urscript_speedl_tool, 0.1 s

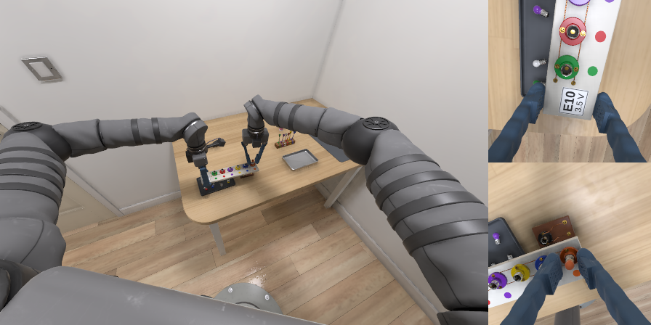R 40 529 518, -2 100 2, 99 2 13, 19. L -167 552 438, 0 100 0, 32 0 -95, 59. Camera 1427, 0 73 69, 100 0 0

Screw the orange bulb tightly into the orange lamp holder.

speedl(in_tool([0.004, 0.000, -0.005, 0.00, 0.01, -1.98]), a=5) # right
rq_move(216) # right
speedl(in_tool([0.000, 0.000, 0.000, 0.00, 0.00, 0.00]), a=5) # left
rq_move(151) # left
